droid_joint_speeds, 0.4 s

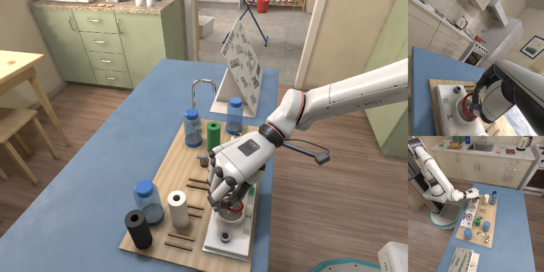R joints 27 14 117 53 72 -143, 599 -31 85, 26 28 -92, 60 71 38, 0, tips 24 55 155, 26 77 157, 9 64 89, -15 60 80, -31 60 72. Torso joints 366. Base. Camera 543 294 606, 22 -72 -66, -96 -28 -2

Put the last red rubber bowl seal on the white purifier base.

[0.00, 0.01, 0.01, 0.01, -0.01, -0.01, 1.00, 0.000, 0.000, 0.000, 0.000, 0.000, 0.000, 0.000, 0.000, 0.000, 0.000, 0.000, 0.000, 0.000, 0.000, 0.000, 0.000, 0.000, 0.000, 0.000]
